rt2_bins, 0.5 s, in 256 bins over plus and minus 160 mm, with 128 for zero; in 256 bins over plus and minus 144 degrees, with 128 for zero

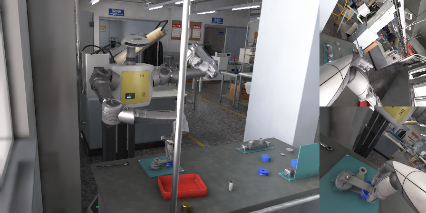R 570 -42 50, 0 0 -100, -93 37 0, 0, tips 18 40 123, 20 63 123, 7 48 68, -11 46 60. L 503 233 523, 70 -70 -15, -64 -70 31, 104, tips 9 10 133, 25 -112 135, 7 -113 135, -11 -113 131. Camera 1575 -855 678, -78 57 -25, 58 81 4

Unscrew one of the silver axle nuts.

0 128 128 127 128 128 132 255 129 127 128 128 130 129 128 128 128 128 129 127 128 128 128 128 128 128 0 128 128 128 128 128 128 128 128 128 128 128 128
